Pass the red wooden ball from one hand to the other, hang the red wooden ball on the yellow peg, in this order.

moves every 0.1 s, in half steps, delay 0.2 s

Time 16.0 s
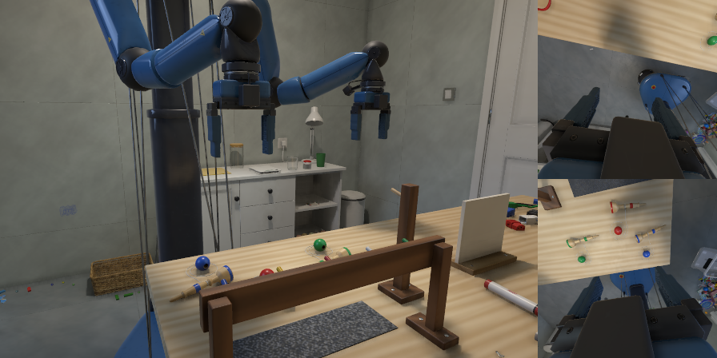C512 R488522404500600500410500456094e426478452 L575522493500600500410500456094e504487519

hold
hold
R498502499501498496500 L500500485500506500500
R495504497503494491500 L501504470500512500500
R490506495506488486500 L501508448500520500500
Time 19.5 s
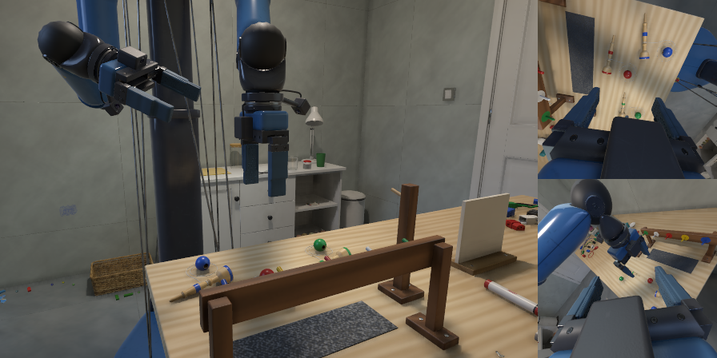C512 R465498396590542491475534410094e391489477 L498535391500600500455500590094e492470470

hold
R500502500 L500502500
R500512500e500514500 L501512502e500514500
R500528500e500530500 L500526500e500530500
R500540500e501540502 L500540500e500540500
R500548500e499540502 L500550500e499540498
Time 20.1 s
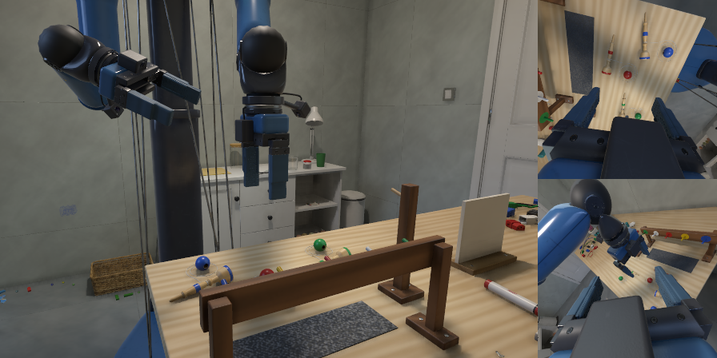C512 R465501396590542491475534410094e391490477 L498537391500600500455500589094e492471470

R500550500e499540502 L500550500e499538498
R500542500e501540502 L500540500e499538498
R501536502e500540500 L500536500e500540500
R501538502e500540500 L501538502e500540500
R500538500e500540500 L501538502e500538500
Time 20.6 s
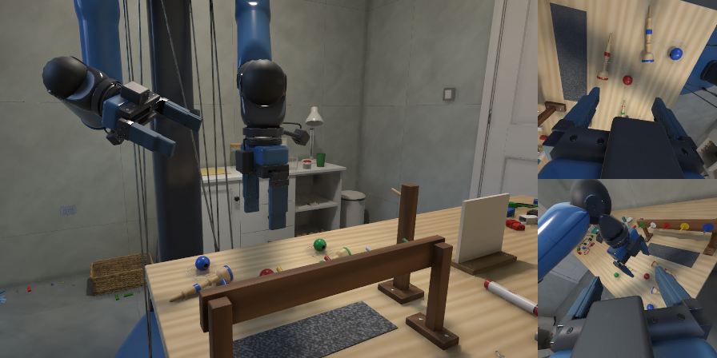C512 R465514396590542491475534410094e391501478 L498550391500600500455500589094e492482470

R500538500e500540500 L500538500e500538500
R500536500e500540500 L498536501e500540500
R498538501e500540500 L498538501e500540500
R498534501e500540500 L500534500e500540500
R500522500e499536498 L500522500e500536500
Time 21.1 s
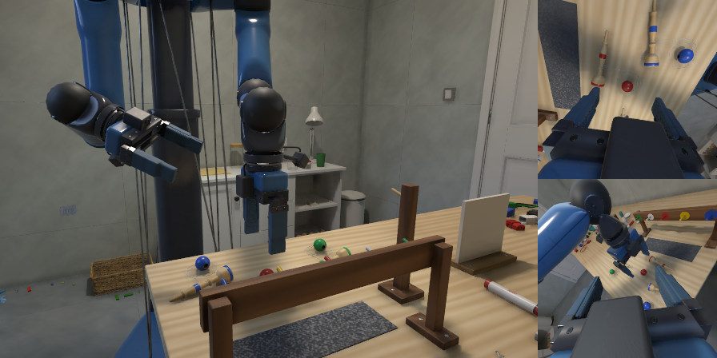C512 R465524396590542491475534410094e391512478 L498561391500600500455500589094e492493470

Re499520498 Le500518500
hold
hold
hold
hold
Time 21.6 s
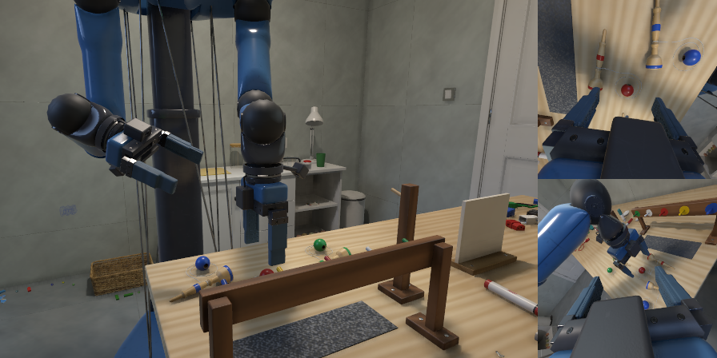C512 R465528396590542491475534410094e391519477 L498565391500600500455500589094e492500470

L500512500500500500462
L501526502
L503538503500498500500
L503548503500496500500
L501546502
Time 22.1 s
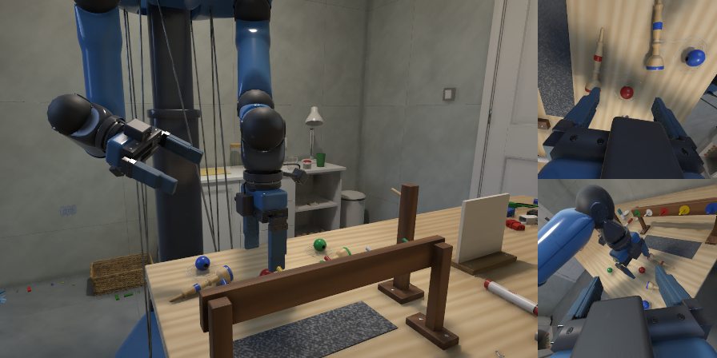C512 R465528396590542491475534410094e391518477 L498569391500600500455500589086e492500470

L500538500
L500528500
L500516500
L500506500
hold
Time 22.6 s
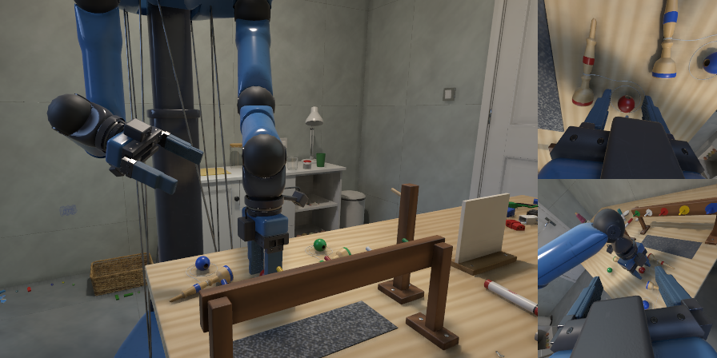C512 R465528396590542491475534410094e391518477 L498579391500600500454500589056e492498468

hold
L500500500500500500460
L500500500500500500460
L500498500500500500460
hold
L500500500500500500460
L500500500500500500471
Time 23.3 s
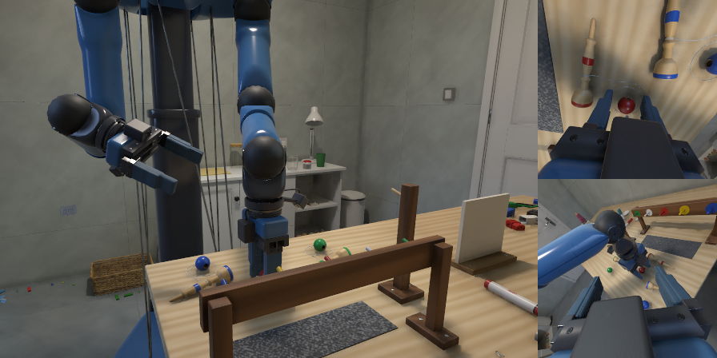C512 R465528396590542491475534410094e391518477 L499580391500600500454500589037e492497467

hold
hold
L500496500501498502500
L498488501501494504500
L498476501503488510500
L501466502505480515500
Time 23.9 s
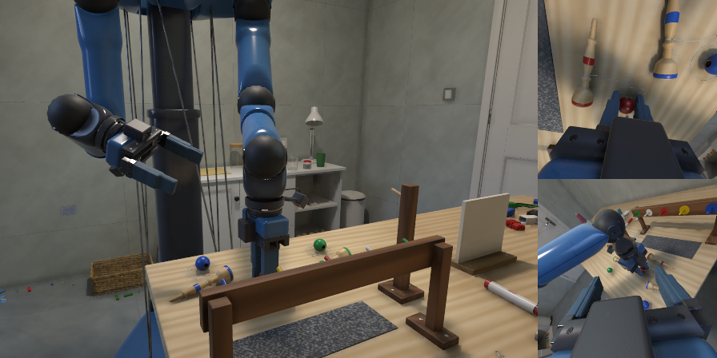C512 R465528396590542491475534410094e391518477 L498579391499600500453499588028e493497467

L500456500505476517500
L500452500506474519500
L498456499505472522500
L496464499506472521500
L494472500506472519500
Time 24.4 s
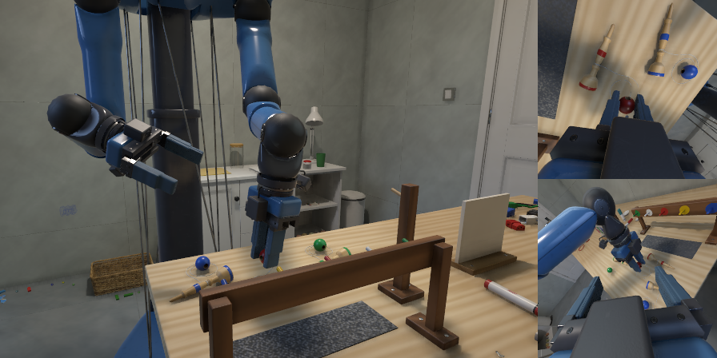C512 R465528396590542491475534410094e391518477 L498568391484599503436487576028e496497467

L494476500506472519500
L492478500506472521500
L494478500505472522500
L494478500504472520500
L494478500506472519500
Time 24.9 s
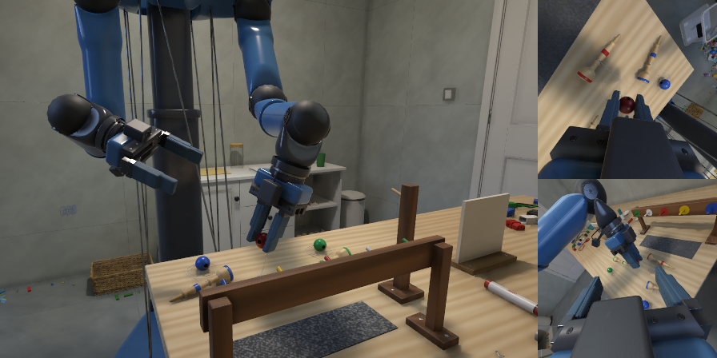C512 R465528396590542491475534410094e391518477 L496561391464593501422470555028e500497468

L493478498506474521500
L493478498505474522500
L493478498504472520500
L493478498506472521500
L493478498506472521500
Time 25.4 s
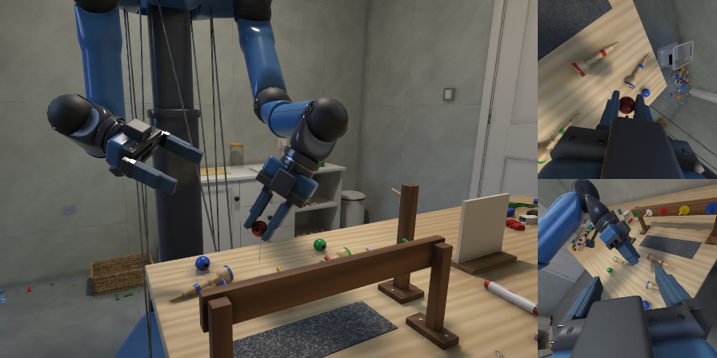C512 R465528396590542491475534410094e391518477 L495555390448585494418452531028e503498470

L495478497504472520500
L495478497504472520500
L495478497506472521500
L495478497505472522500
L495478497504472520500
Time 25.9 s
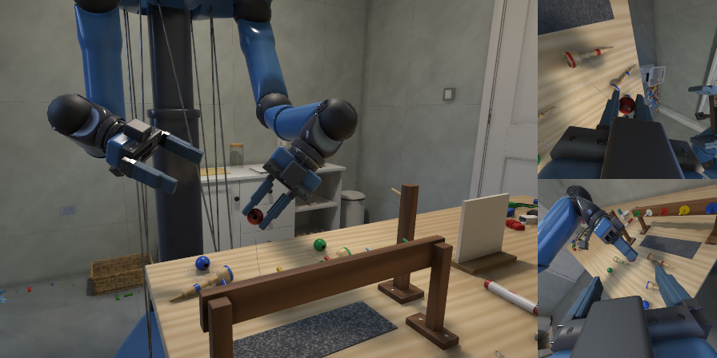C512 R465528396590542491475534410094e391518477 L493549390435574482424435506028e505502475

L497476497506472519500
L497476497505472522500
L497478497505474522500
L497480497506474519500
L497482497505478515500
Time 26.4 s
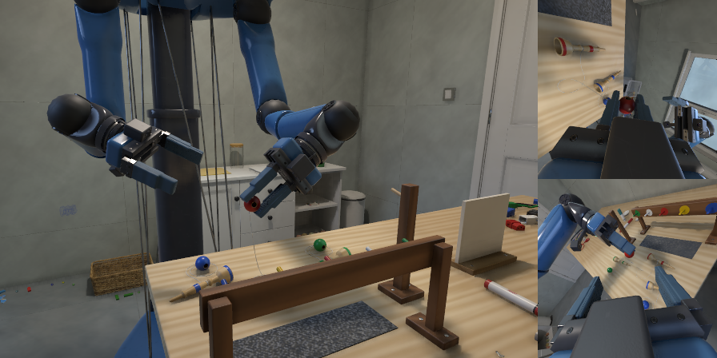C512 R465528396590542491475534410094e391518477 L492542389429562467440422483028e505506482

L498488499501486510500
L499492498500492506500
hold
hold
R514506498501502498460
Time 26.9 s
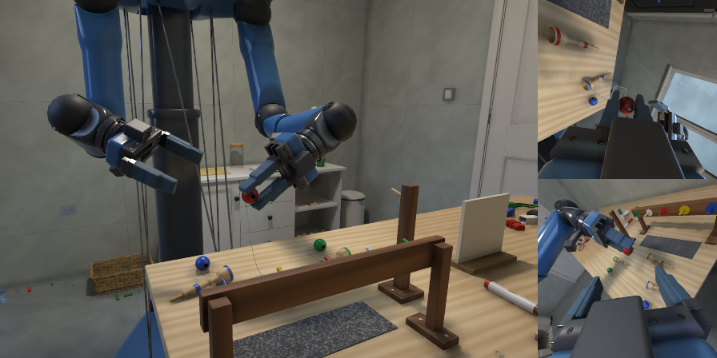C512 R465528396590542491475534410094e391518477 L492539388428555458452417473028e504508487

R532512496503506497460
R556520493509510495460
R576528487510512493500
R581532486510512493500
R579530486511512495473
